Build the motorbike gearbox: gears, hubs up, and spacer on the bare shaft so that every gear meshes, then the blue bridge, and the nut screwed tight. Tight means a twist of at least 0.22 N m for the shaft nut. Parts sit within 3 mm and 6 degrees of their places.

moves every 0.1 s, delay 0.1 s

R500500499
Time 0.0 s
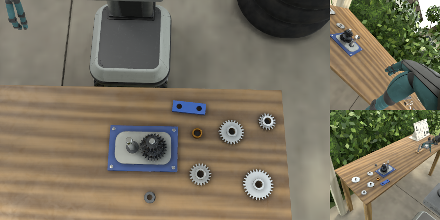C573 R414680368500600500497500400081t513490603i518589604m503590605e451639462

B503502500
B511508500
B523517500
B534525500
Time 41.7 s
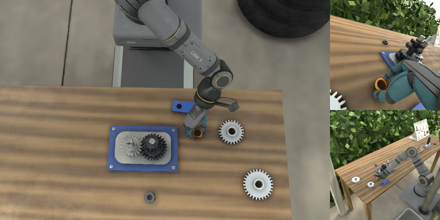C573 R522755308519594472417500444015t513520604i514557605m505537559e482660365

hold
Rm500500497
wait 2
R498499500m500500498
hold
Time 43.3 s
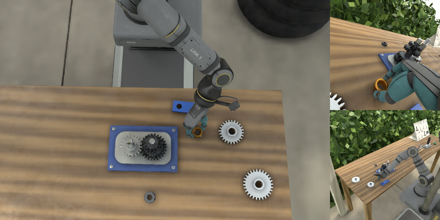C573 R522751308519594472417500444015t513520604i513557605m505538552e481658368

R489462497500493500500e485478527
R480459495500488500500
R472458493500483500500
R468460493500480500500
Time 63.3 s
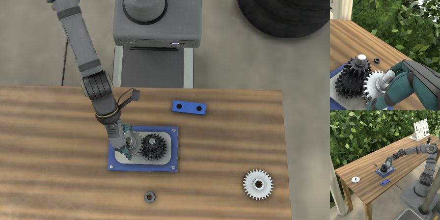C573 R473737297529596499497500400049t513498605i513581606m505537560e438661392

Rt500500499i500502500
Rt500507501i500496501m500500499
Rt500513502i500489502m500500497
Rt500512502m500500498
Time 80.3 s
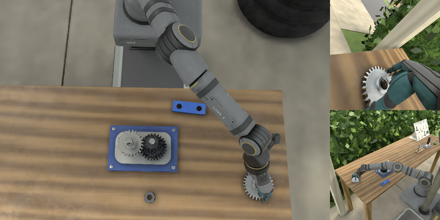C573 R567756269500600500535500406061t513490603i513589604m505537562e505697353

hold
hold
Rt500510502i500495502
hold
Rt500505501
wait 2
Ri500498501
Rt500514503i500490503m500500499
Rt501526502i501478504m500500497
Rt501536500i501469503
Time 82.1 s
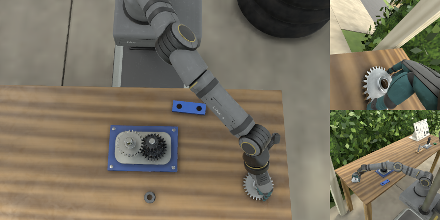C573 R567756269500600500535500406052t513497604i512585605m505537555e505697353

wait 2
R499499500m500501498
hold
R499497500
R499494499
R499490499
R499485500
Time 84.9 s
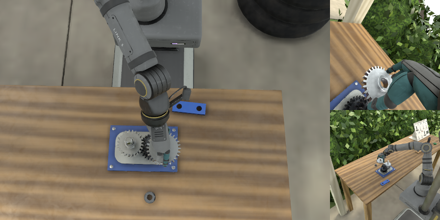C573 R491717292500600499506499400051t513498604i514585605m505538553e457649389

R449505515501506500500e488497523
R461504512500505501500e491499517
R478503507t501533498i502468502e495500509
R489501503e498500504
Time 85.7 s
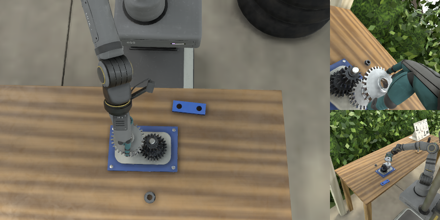C573 R473720297500600500498500400051t513498604i513585605m505538553e453648396

hold
hold
R500499500
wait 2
R500503500501500499500
R500507500501501499500
R500511500
R500512500
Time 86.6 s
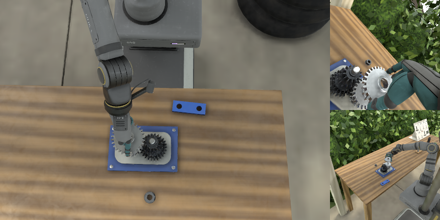C573 R473721297500600500498500400051t513498604i513585605m505538553e453648395

R500512500
R500513500
R500512500
R500511500
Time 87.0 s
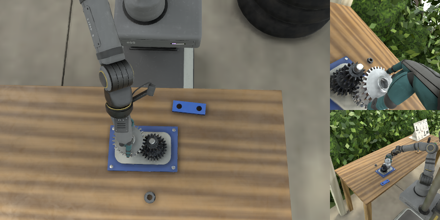C573 R473726297500600500497501400051t512498604i513585605m505538553e454649393

R500509500499500499500
R500507500499500498500
R499504500
hold
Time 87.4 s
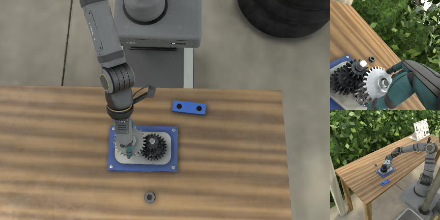C573 R474730297502600500497500400051t512498604i513585605m505538553e454649392

hold
hold
R499500500500500496500t503533498
R498502500500500492500
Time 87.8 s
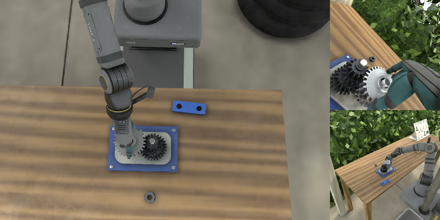C573 R473730297503600500497500400051t512498604i513585605m505538553e453649392

R498504500500500488500
R498505500499500487500
R498505500499500488500
R499506500500500490500t502525500i500476503
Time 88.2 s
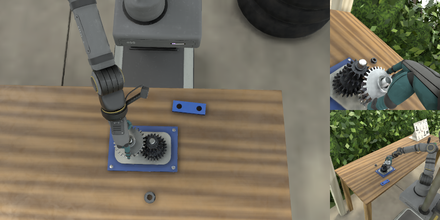C573 R473732297517599499497500400051t512498604i513585605m505538553e446654393

R499504500500500493500t501509501i500492502
R499503500t500499500i501500500
Rt500499500i501501500
R500501500t500499500i500502499
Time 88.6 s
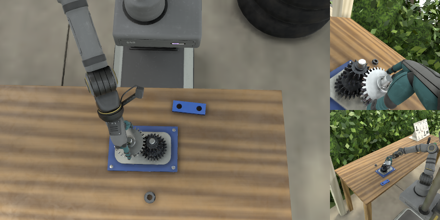C573 R473733297523597499497500400054t512495604i513586605m505538553e442656393

Ri500502499
Rt501496500i500503499m500500501
Rt501495499m500499505
Rt501495498i499504498m500498506
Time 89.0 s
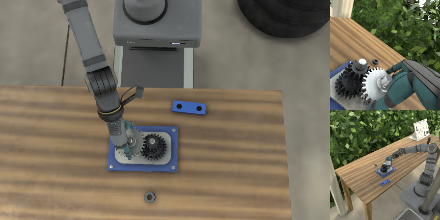C573 R473733297523597499497500400059t513491604i514587605m505537554e442656393

Rt500498499i499504498m500499506
Rt500499500m500500505
Ri499504499m500501504
hold
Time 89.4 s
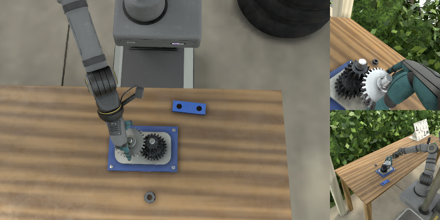C573 R473733297523597499497500400062t513489603i513589604m505536561e442656393

Rm500501503
Rt500501500
R500492500m500500502
R501481501t500501500i500494502
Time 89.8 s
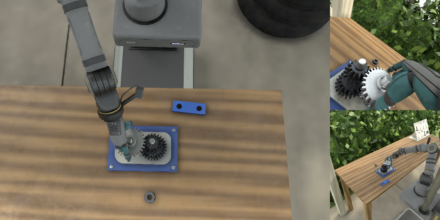C573 R473733297523597499497500400062t513490603i513592603m505537564e442656393

R508472506500500501500t500506501i500493502m500500499
R518470514500501502500t500511501
R532472524500501504500t500516501i500497501
R542475533501502505500t500514501e537471528
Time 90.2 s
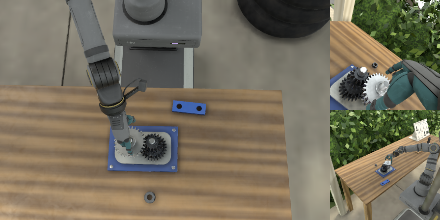C573 R478723301521598499496499400049t513500604i513585605m505537563e447651399

R548483537501502506500t500502500i500494501e542473529
R549493538501502506500t500508500i500484501m500499498e541479526
R547508537501502506500t500504500i500497500m500499500
R544521535502502506500i500496500
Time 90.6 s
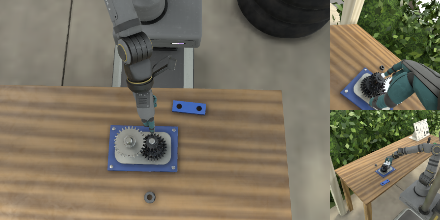C573 R494719314513599498494499400034t513509605i513574606m505536562e461643408

R541534533502502506500i500499499m500500501
R539544531502502506500i500495500e542493494
R538550530501502506500e546495488
R537552530501502505500i500495500
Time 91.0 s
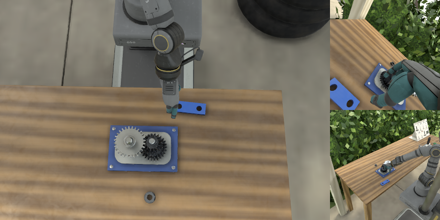C573 R508733325506600500491500400032t513510605i513572606m505536563e476640408

R532545526501502505500t500509499i501490500m500500499
R525536521t500499500i500501500e553505497
R515523513500501502500t500499500i500500499m500501500e538505500
Ri500502500m500500501
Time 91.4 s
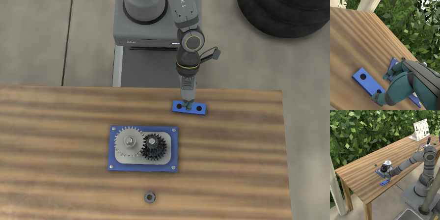C573 R517746333501600500490500401029t513512605i513569606m505536562e493641406

hold
R500500500
hold
hold
R499506492500501500500
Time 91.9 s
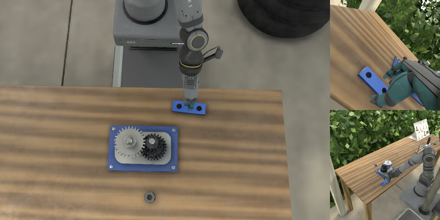C573 R518747333500600500490500401030t513510605i513568606m505536563e495641406

R498512486
R498516484
R498517488
R498516493
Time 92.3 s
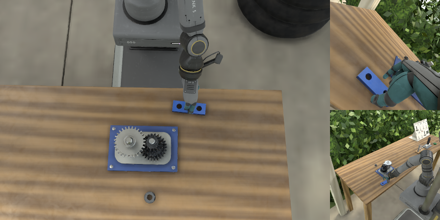C573 R517751329500600500489500401030t513510605i513568606m505536563e507645405

R498514497t500503500i500498500
R499509499t500505500i500495500
R499504499500500500500t500506500
Rt500505500i500495500
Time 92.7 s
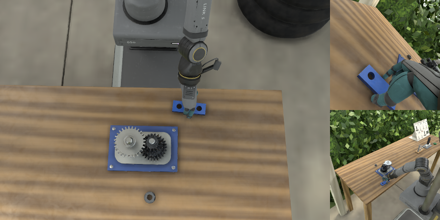C573 R517755328500600500489500401026t513513605i513566606m505536563e520652408

Rt500505500i500494500
Rt500504500
R500501500t500505500i500494500
Rt500503499i500495499m500500499
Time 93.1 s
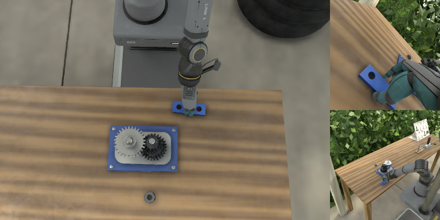C573 R517755328500600500489500401020t513518605i513563606m505536563e520651408

Rt500510498i501488498m500500498
Rt501516496i502482495m500500497
Rt501518495i502481495
Rt502518495i503480494m500500497
Ri503481495m500500497
Rt501518495
Rm500500497
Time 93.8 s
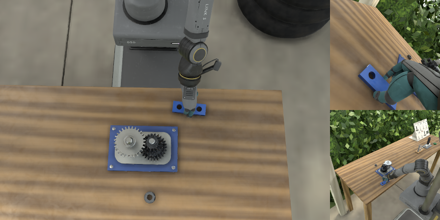C573 R517756328500600500489500401018t513519604i513561605m505537558e519651408

R499500500
R499498500
R499495501m500500498
R499490500
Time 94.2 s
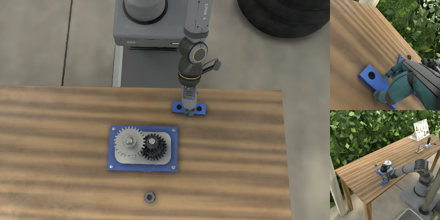C573 R517755328500600500489500401018t513519604i513561605m505537556e517650407

R499481499
R497471497t502518495m500501498
R492461493
R484454487500499500500
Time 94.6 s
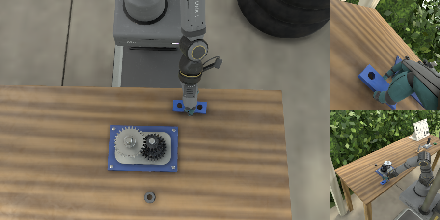C573 R517749328500600500489500401018t513519604i514561605m505537554e499642404

R477451480500498500500
R471450475500497500500
R467451472500497500500
R465453470500497501500e467500504
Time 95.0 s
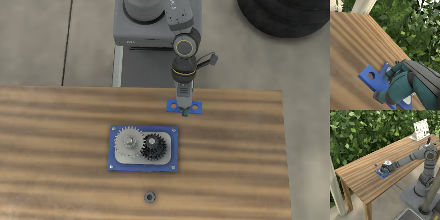C573 R509732321500600500491500400019t513519604i514561605m505538553e482639406

R466460471500497501500
R471472474501497501500
R474483477
R476489478500498500500e513500493
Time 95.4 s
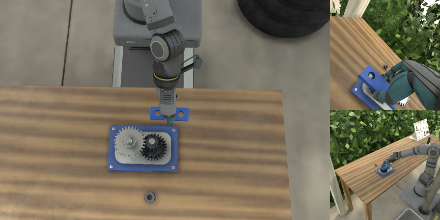C573 R499720312500600501494501400019t513519604i514561605m505538553e476640406

R476491477499498500500e500502490
R475495477
R473500477499498500500
R472504477
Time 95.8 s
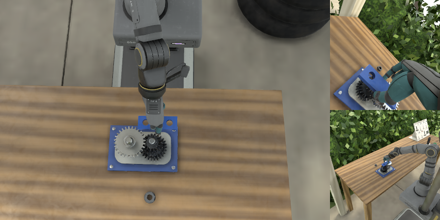C573 R491717305500600500496500400019t513519604i514561605m505538553e473641401

R474506478
R478507480500499500500
R485506487
hold
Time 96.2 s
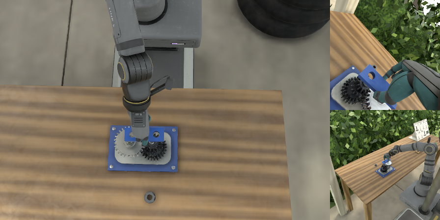C573 R483719297500600500497500400019t513519604i514561605m505538553e465644395

R497501498
Rt503518495
hold
hold
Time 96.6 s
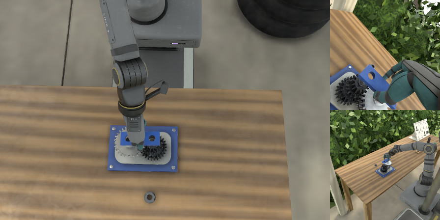C573 R481720296500600500498500400019t513519604i514561605m505538553e464645394

R499501500
R499503500
R499505500
R499506500
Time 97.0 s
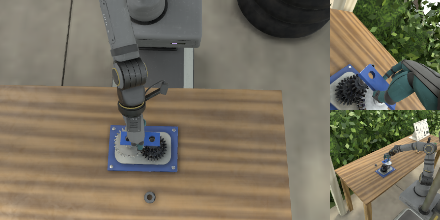C573 R481721297500600500498500400019t514519604i514561605m505538553e464645394

R499507500
R499507500
R499507500
R500507499
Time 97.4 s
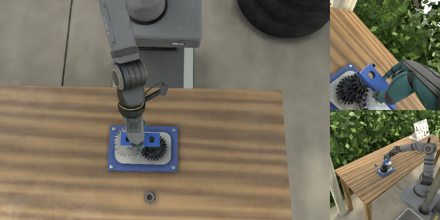C573 R481723297500600500498500400019t514519604i514561605m505538553e464645393

R500507499
R500506500
R500506500
R500506500
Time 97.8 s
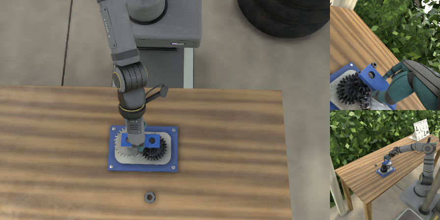C573 R481726296500600500498500400019t514519604i513561605m505538553e464645392

hold
hold
hold
hold
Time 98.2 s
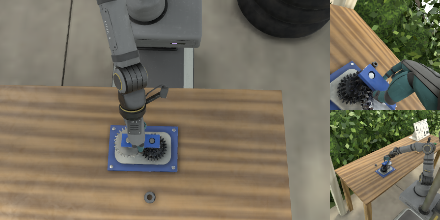C573 R481727296500600500498500400019t514519604i513561605m505538553e464646392

R500502500
R500504500t500514497i501486497
R500505500t500505499i500495499
Rt500499500i500501500
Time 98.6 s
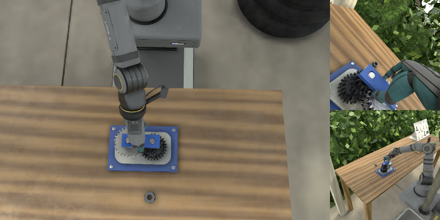C573 R481728296500600500498500400019t514518604i513562605m505538553e464646391

hold
Rt501498500i501502500
Rt500498500i500502500
Rt500494500i500505500m500500501
Rt499493500i499506500m500499505
Rm500500505
